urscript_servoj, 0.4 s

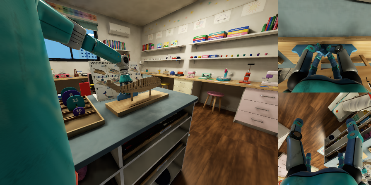R joints 123 68 -89 110 -54 91 156, 371 -196 1179, 0 0 -100, 0 100 0, 126, tips 0 -73 123, 72 0 123, 0 72 123, -72 0 123. L joints 66 84 -88 64 -57 69 33, 448 590 893, 3 -22 -97, 67 73 -14, 5, tips 0 9 122, 9 0 122, 0 -10 122, -10 0 122. Torso joints 449. Base. Head 52 17. Camera 135 73 1087, 59 75 -30, 78 -62 0
servoj([2.1452, 1.1787, -1.5487, 1.9273, -0.9411, 1.5808, 2.7213]) # right
rq_move(0) # right
set_thumb([0.000, -0.073, 0.123]) # right
set_index([0.072, 0.000, 0.123]) # right
set_middle([0.000, 0.072, 0.123]) # right
set_ring([-0.072, 0.000, 0.123]) # right
servoj([1.1477, 1.4738, -1.5381, 1.1171, -0.9956, 1.2125, 0.5722]) # left
rq_move(244) # left
set_thumb([0.000, 0.009, 0.122]) # left
set_index([0.009, 0.000, 0.122]) # left
set_middle([0.000, -0.010, 0.122]) # left
set_ring([-0.010, 0.000, 0.122]) # left
set_torso([0.449])
set_base([0.000, 0.000, 0.0000])
set_head([0.9014, 0.3018])

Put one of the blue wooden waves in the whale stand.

servoj([2.1458, 1.1769, -1.5486, 1.9262, -0.9407, 1.5811, 2.7222]) # right
servoj([1.1873, 1.4906, -1.5745, 1.2182, -1.1242, 1.1601, 0.6978]) # left
rq_move(255) # left
set_thumb([-0.001, -0.010, 0.110]) # left
set_index([-0.019, -0.002, 0.099]) # left
set_middle([-0.002, 0.019, 0.100]) # left
set_ring([0.018, -0.002, 0.102]) # left
set_base([0.000, 0.000, -0.0001])
